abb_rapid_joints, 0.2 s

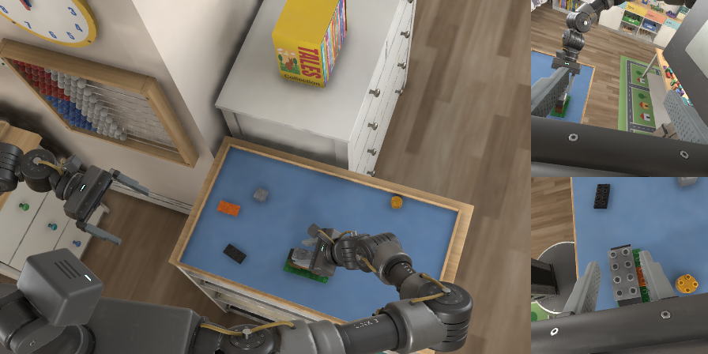R joints 46 61 -87 101 -28 8 -143, 418 -264 143, 12 68 -72, 98 -18 0, 45. L joints 51 40 -33 136 -59 23 -93, 347 56 528, -27 -92 -28, -96 25 11, 110. Torso joints 928. Camera -5 -452 1615, 38 20 -90, 16 -98 -15
T_ROB_R: MoveAbsJ [45.5,61.1,-87.2,101.4,-28.1,7.7,-142.9], vmax, fine, tool0;
T_ROB_R: g_MoveTo 45.3;
T_ROB_L: MoveAbsJ [51.3,40.1,-33.4,135.6,-58.9,23.1,-92.7], vmax, fine, tool0;
T_ROB_L: g_MoveTo 110.0;
Set_torso [927.5];

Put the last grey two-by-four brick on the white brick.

T_ROB_R: MoveAbsJ [45.6,61.0,-87.1,101.2,-28.3,7.8,-142.8], vmax, fine, tool0;
T_ROB_R: g_MoveTo 14.6;
